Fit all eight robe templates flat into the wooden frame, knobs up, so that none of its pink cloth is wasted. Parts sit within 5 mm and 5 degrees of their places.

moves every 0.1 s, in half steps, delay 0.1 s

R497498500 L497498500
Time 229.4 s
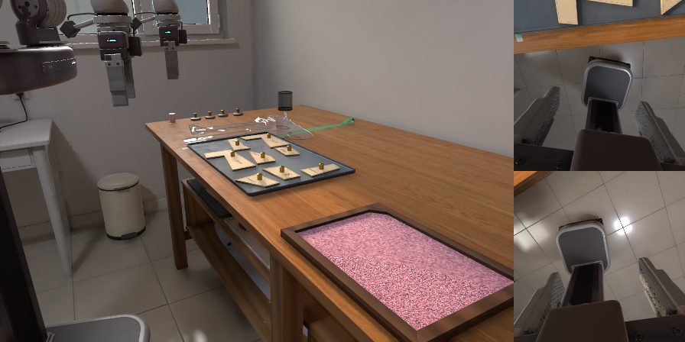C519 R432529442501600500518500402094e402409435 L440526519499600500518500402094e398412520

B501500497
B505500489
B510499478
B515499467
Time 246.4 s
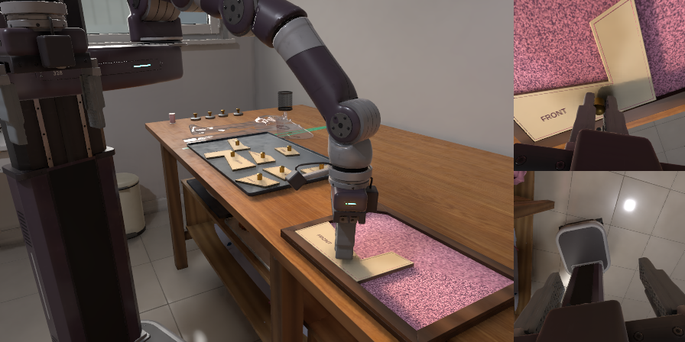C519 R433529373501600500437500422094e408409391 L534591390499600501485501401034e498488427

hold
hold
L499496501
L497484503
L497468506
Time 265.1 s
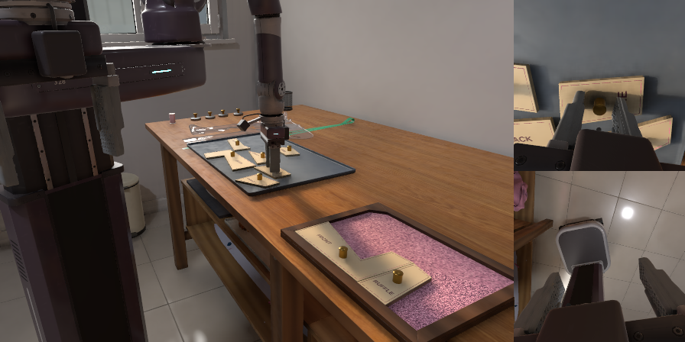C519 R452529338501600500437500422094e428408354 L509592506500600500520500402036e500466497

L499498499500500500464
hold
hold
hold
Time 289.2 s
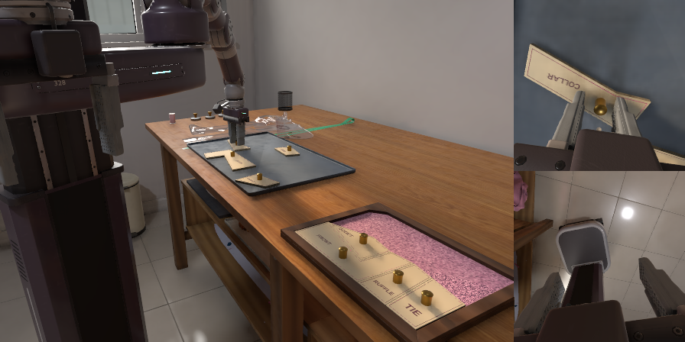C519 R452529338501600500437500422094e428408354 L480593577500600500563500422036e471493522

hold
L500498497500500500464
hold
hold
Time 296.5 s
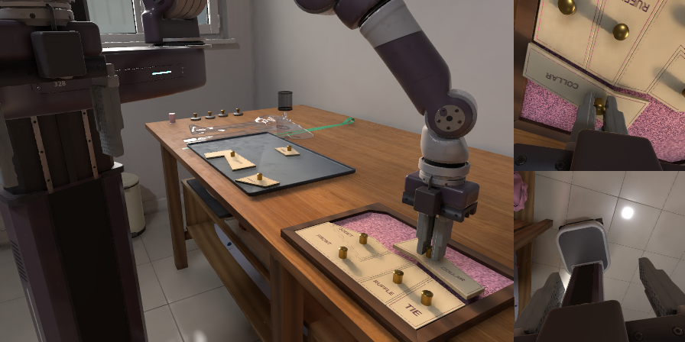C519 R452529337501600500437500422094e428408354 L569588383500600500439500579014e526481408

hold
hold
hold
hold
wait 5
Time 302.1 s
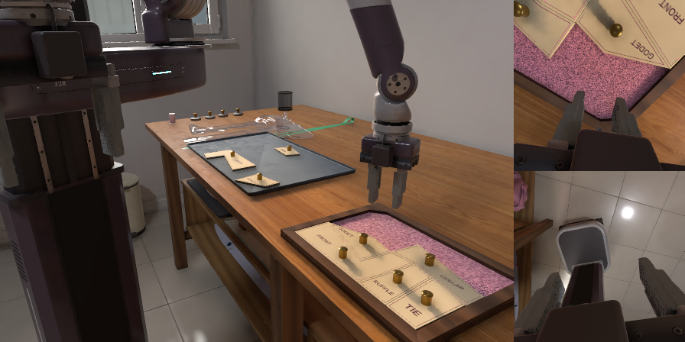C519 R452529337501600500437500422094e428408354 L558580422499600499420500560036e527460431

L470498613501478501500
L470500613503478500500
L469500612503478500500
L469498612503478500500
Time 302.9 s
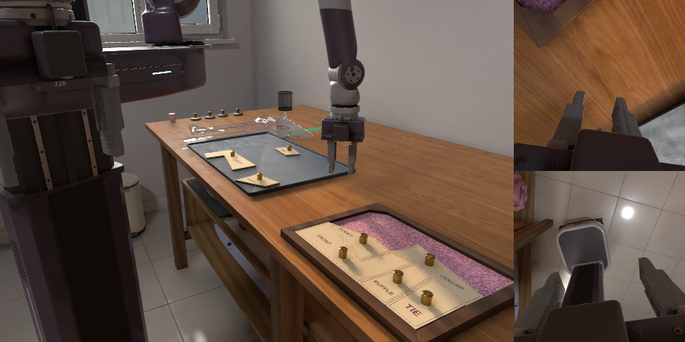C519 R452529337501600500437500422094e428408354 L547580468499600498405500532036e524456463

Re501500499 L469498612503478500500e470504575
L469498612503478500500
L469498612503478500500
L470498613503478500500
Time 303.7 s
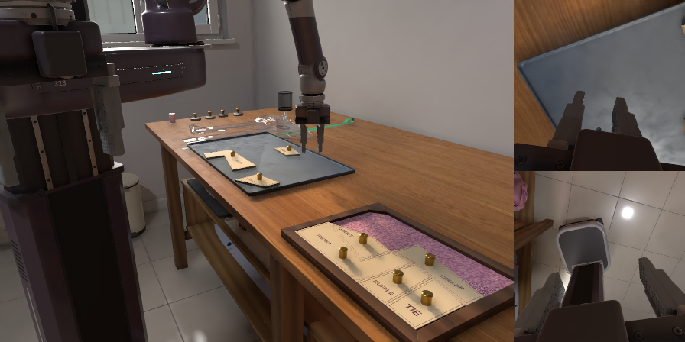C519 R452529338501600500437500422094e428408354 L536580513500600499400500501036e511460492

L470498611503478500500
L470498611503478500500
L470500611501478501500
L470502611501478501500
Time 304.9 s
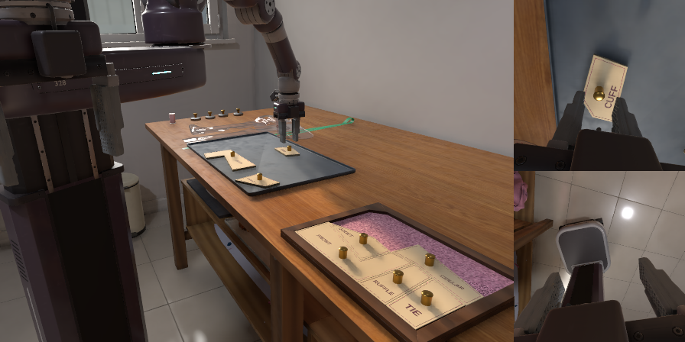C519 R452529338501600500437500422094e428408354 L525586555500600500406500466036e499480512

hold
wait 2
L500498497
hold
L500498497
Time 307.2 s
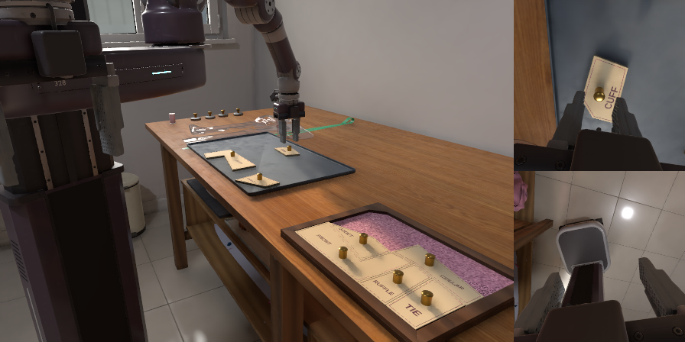C519 R452529338501600499437500422094e428408354 L525585555500600500406500466036e499480512

hold
L500508497
L500520497
L498528496
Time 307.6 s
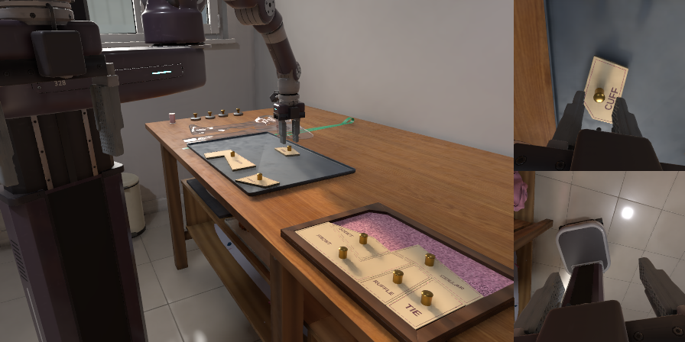C519 R452529338501600500437500422094e428408354 L525588555500600500406500466036e499482512

L500526497
L499520499
L499510499
L499504499
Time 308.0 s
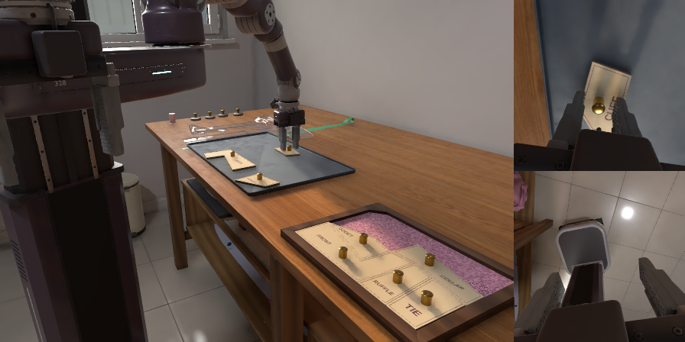C519 R452529338501600499437500422094e428408354 L525592555500600500406500466036e499486512

hold
hold
L499496499500500500464
hold
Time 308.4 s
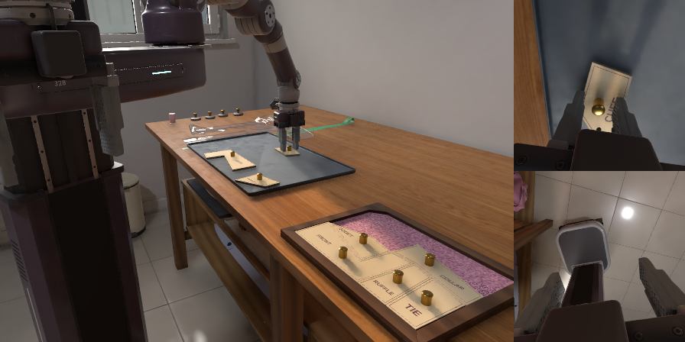C519 R452529338501600499437500422094e428408354 L525592555500600500406500466016e499487512

hold
hold
hold
hold
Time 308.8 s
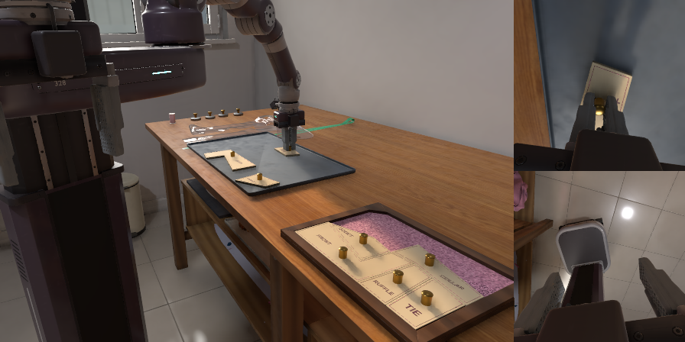C519 R452529338501600499437500422094e428408354 L525592555500600500406500466014e499487512

hold
hold
hold
hold
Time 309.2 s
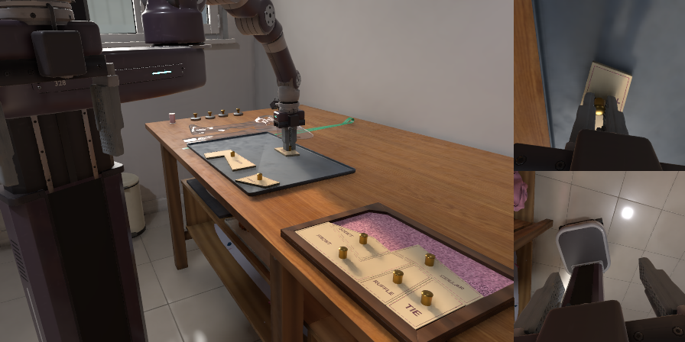C519 R452529338501600499437500422094e428408354 L525592555500600500406500466014e499487512

L500482497
L500464494
L507446474
L513440447
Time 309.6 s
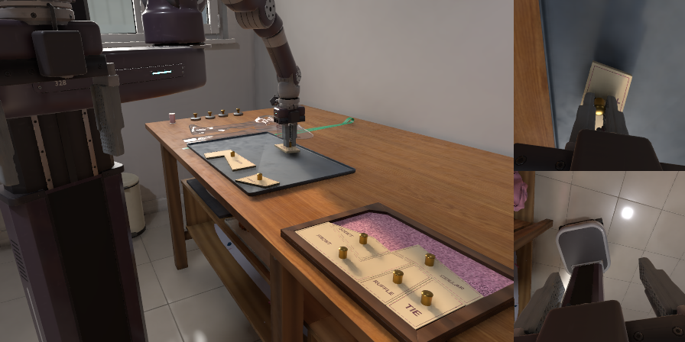C519 R452529338501600499437500422094e428408354 L526587553501600500406501466014e499479511

L521452420499498501500
L528470401
L531488391499496501500
L531494391497494500500
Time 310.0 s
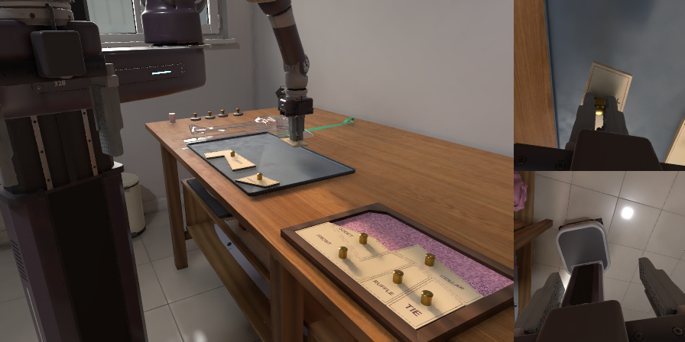C519 R452529338501600499437500422094e428408354 L531579535500600501407500464014e505465503

L530498389497494500500
L530498389497494500500
L530500389497494500500
L530500389497494500500
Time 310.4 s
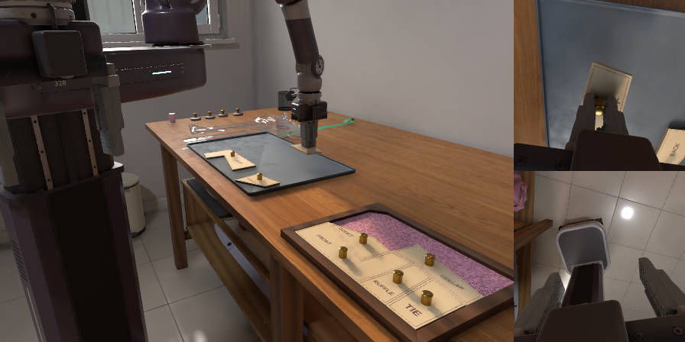C519 R452529338501600499437500422094e428408354 L538579513500600500408500460014e513460491

L530500389499494499500
L531498391499494499500
L530498389497494500500
L530498389497494500500
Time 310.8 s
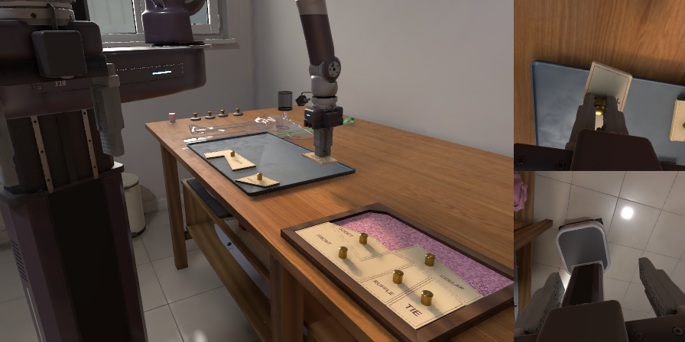C519 R452529338500600499437500422094e428408354 L545579488500600500410500455014e519458478

L530500389499494499500
L531498391499494499500
L530498389497494500500
L530498389497494500500
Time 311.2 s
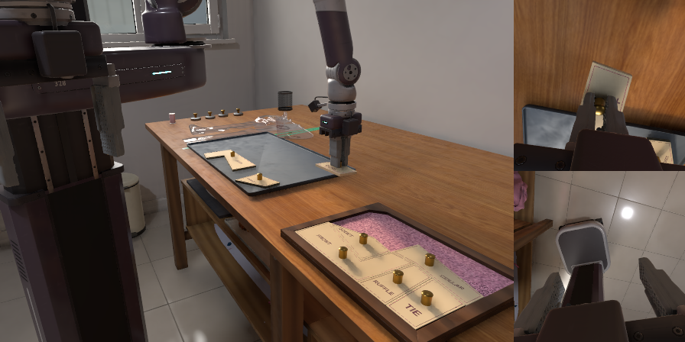C519 R452529337500600499437500422094e428408354 L551579468500600500412500452014e525457462

L530498389499494499500
L530498389499494499500
L529498391497494500500
L529500391497494500500
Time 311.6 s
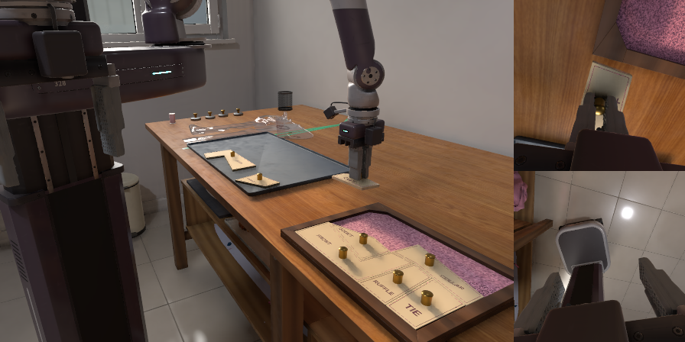C519 R452529337500600499437500422094e428408354 L558579446500600500415500448014e528458446

L529504394
L527510398499498499500
L520522421
L513534447
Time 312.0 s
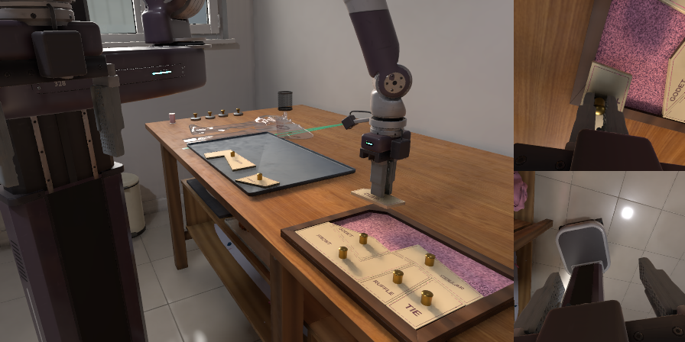C519 R452529337501600500437500422094e428408354 L564582426500600501416500446014e530464433

L504532474
L501524493
L500512500
hold
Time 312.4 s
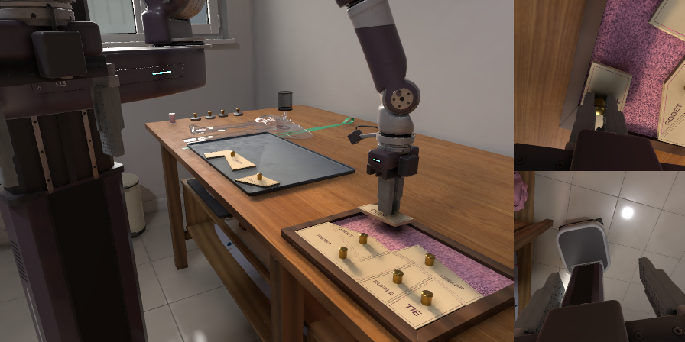C519 R452529338501600500437500422094e428408354 L565588423500600500416500446014e530469431

hold
hold
hold
hold
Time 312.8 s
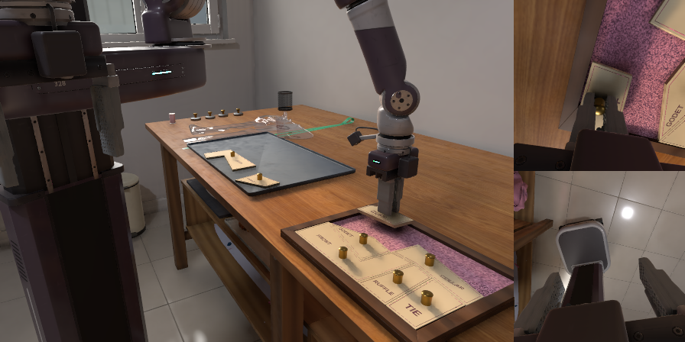C519 R452529337501600500437500422094e428408354 L565588423500600500416500446014e530469431

hold
hold
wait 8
L496498499
L496500496503500500500
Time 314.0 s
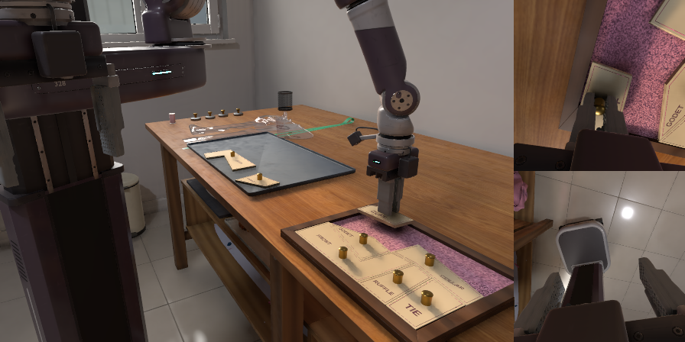C519 R452529337501600500437500422094e428408354 L565588423500600500416500446014e530469431

L497504497
L497506500501500499500
L497508500
L497506500
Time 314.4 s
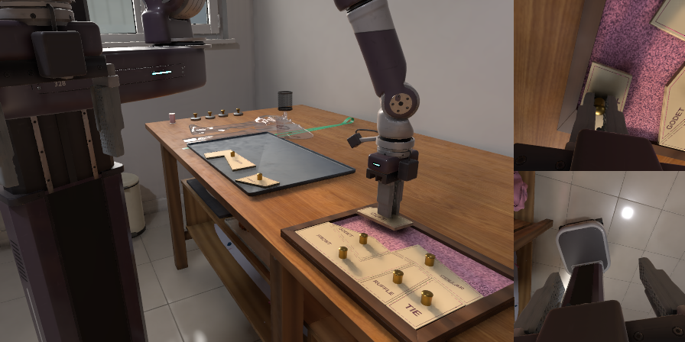C519 R452529337501600500437500422094e428408354 L564589423501600501416501446014e530471430

L499504501
L500500506
L500498506
L500498506
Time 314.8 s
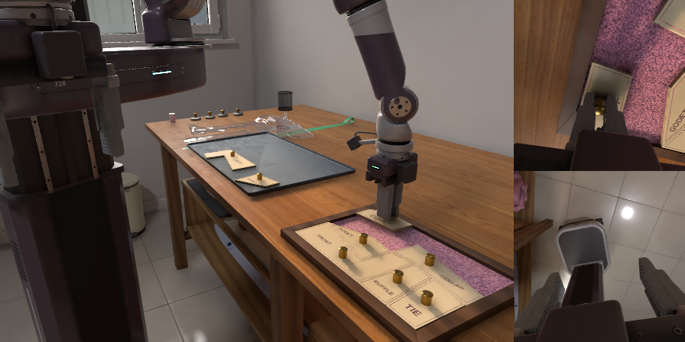C519 R452529337501600500437500422094e428408354 L565590424501600501416501446014e531471431

L499502504
L499504501
hold
hold
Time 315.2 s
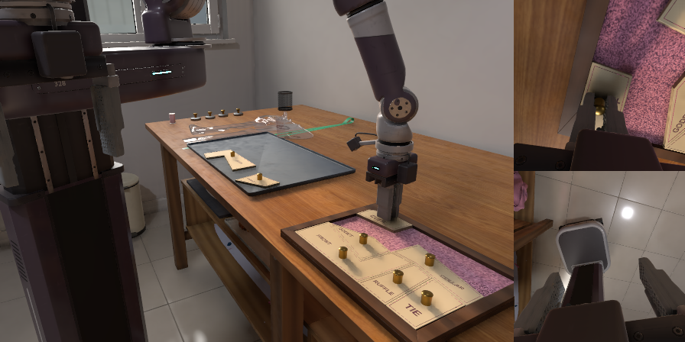C519 R452529337501600500437500422094e428408354 L565591424501600501416501446014e531472431

hold
hold
hold
hold
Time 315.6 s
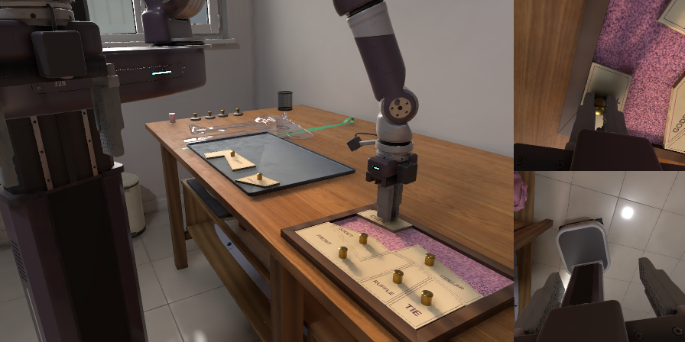C519 R452529337501600500437500422094e428408354 L565591424501600501416501446014e531472431

hold
hold
hold
hold
hold
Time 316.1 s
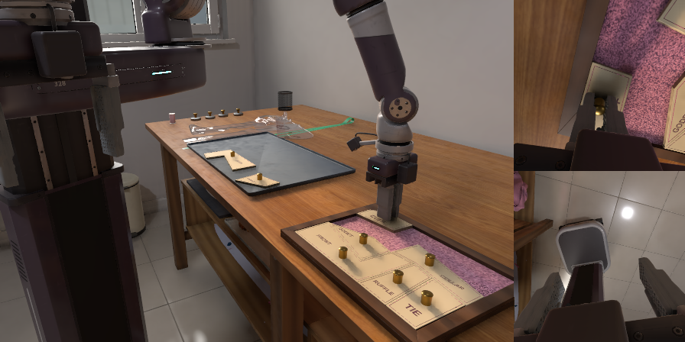C519 R452529337501600500437500422094e428408354 L565591424501600501416501446014e531472431

hold
hold
hold
hold
hold
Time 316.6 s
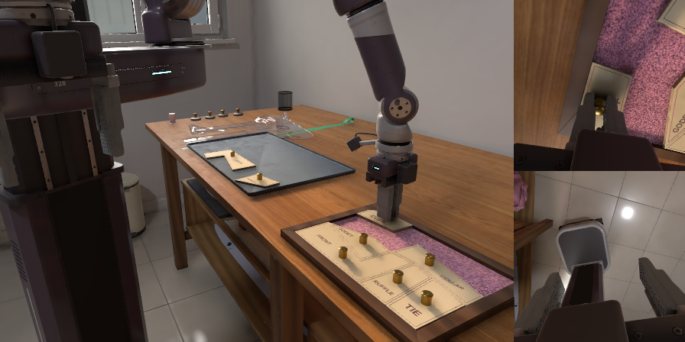C519 R452529337501600500437500422094e428408354 L565591424501600501416501446014e531472431

hold
L497500500500500500522
hold
hold
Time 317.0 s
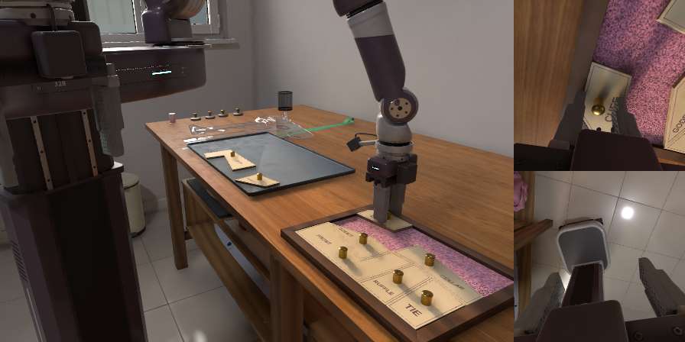C519 R452529337501600500437500422094e428408354 L565591424500600501416501446036e531472431

hold
L497488500
L497472500
L488456511
L469446528
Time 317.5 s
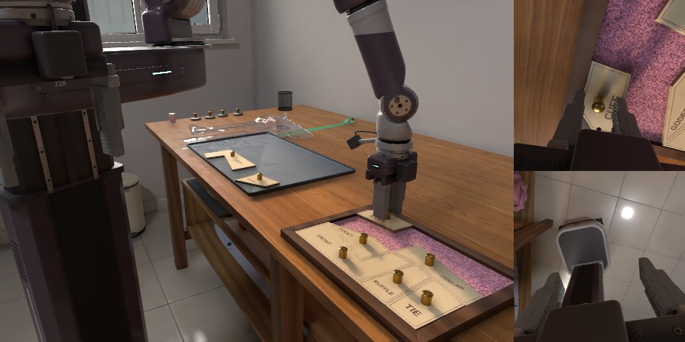C519 R452529337500600500437500422094e428408354 L565588424501600501416501446036e530467432

L447454549
L433470566
L423486576e476464548
L419494578501498501500e471476552
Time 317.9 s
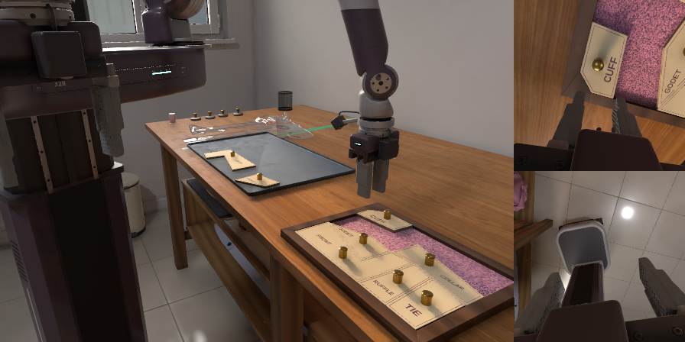C519 R452529337500600500437500422094e428408354 L554580435501600501416501446036e526457440

Re500500500 L419498578e477482552
L419500578e479486556
L419500578
L419500578
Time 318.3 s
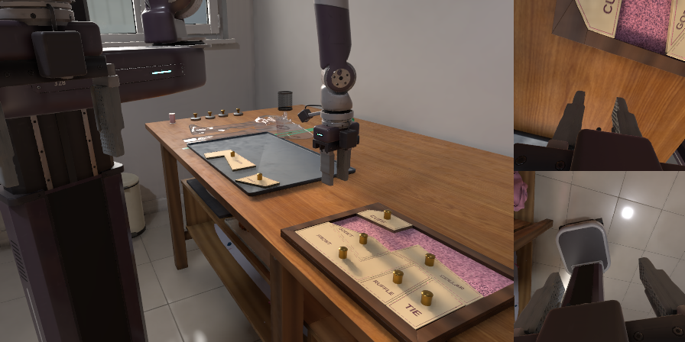C519 R452529337501600500437500422094e428408354 L537579451501600501416501446036e521453451

L419500578500498503500
L419498581
L420498579
L420498579
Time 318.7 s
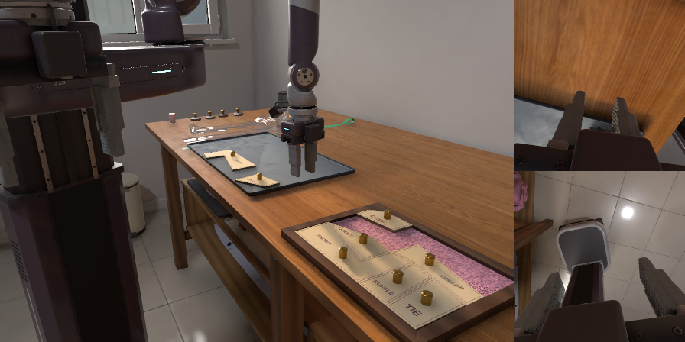C519 R452529337500600500437500422094e428408354 L521580466500600500417500445036e511452466

L422500578
L422504578
L430510569
L445518555503498503500
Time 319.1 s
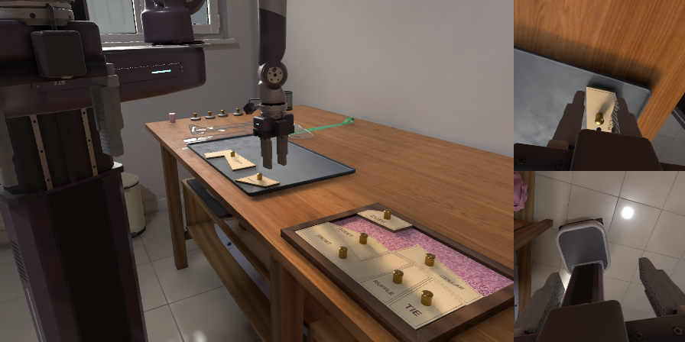C519 R452529338501600500437500422094e428408354 L505580482501600499417500445036e497454479

L464522537
L481520521
L492514509501500501500
hold
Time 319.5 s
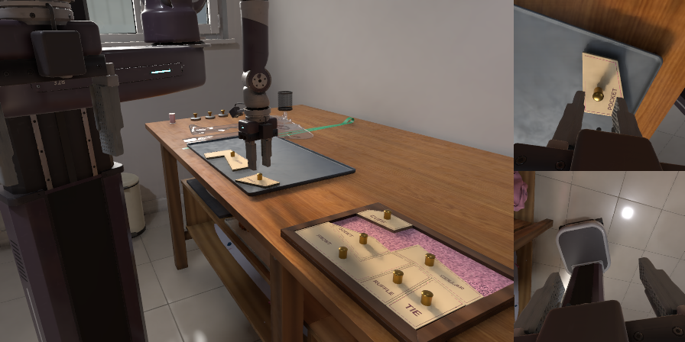C519 R452529338501600500437500422094e428408354 L499585488500600500417500444036e493458482

hold
hold
hold
hold
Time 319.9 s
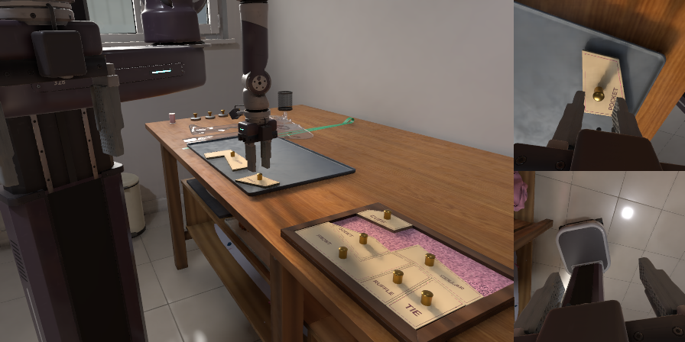C519 R452529338501600500437500422094e428408354 L498585488500600500417500444036e492458482

hold
hold
hold
hold
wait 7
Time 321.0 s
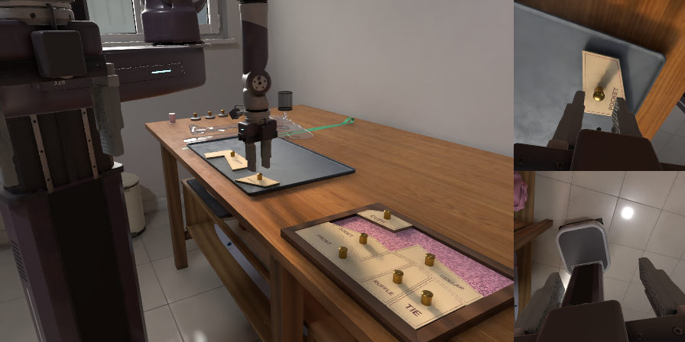C519 R452529338501600500437500422094e428408354 L499585488500600500417500444036e492458482

L501510499
L503520497
L503526497
L501524499
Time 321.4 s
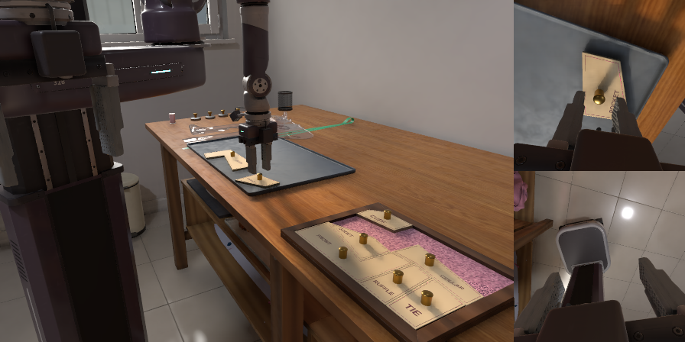C519 R452529338501600500437500422094e428408354 L499588488500600500417499444036e493462482

L499518499
L497510500
L497504500
L500500500
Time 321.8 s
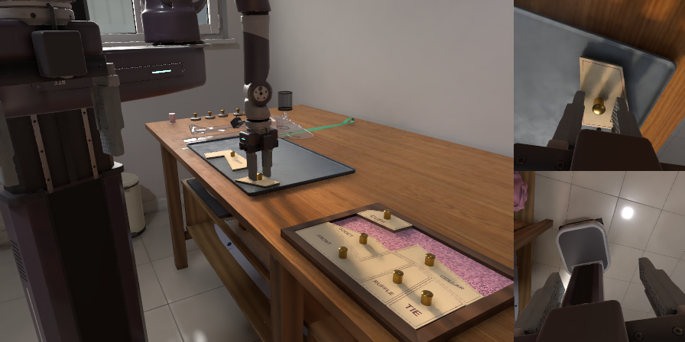C519 R452529338501600500437500422094e428408354 L499592488500600500417500444036e493465482

hold
L500498500500500500464
hold
hold
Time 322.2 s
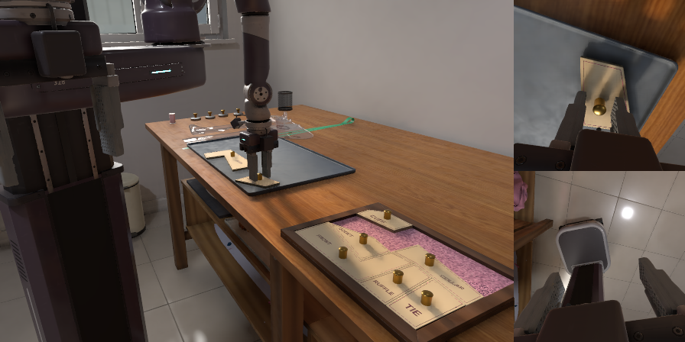C519 R452529338501600500437500422094e428408354 L499592488500600500417500444014e493465482

hold
hold
hold
hold
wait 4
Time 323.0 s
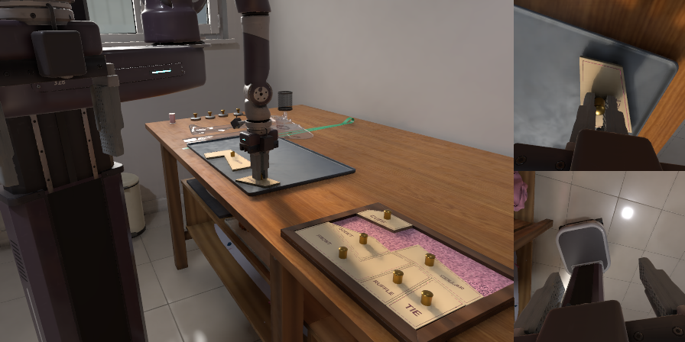C519 R452529338501600500437500422094e428408354 L499592488500600500417500444013e493465482

L499482499
L500464494
L515448481
L531444460
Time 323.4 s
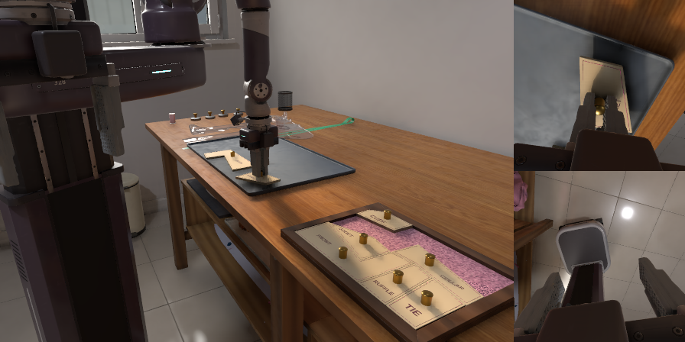C519 R452529338501600499437500422094e428408354 L500586487500600500417500444013e494459480

L551454441499502499500
L563472425499504499500
L567488417499506499500
L568494413499506499500
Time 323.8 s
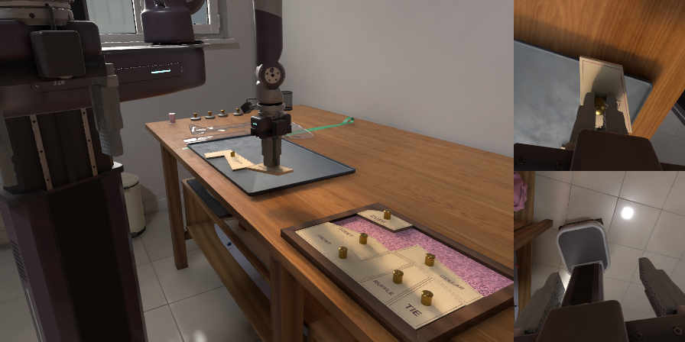C519 R452529338501600499437500422094e428408354 L511579476499600501416500445013e503452468

L566498412496506499500
L565500413496508499500
L561502412499508499500
L559500411499508499500
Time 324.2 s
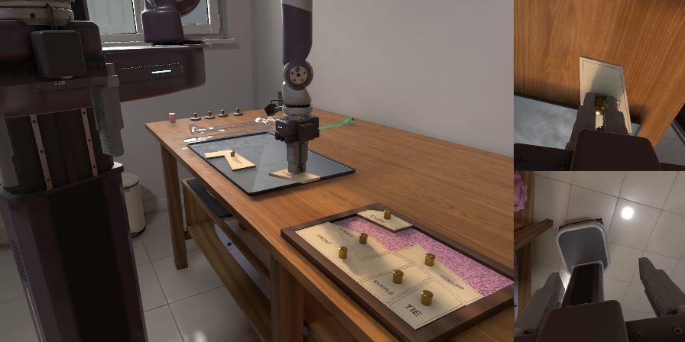C519 R452529338501600499437500422094e428408354 L525579458499600501414500449013e516452454

L558498409497508497500
Re499500501 L555500409499508499500e571500427
L556502408499508499500e547506427
L553502408499508499500
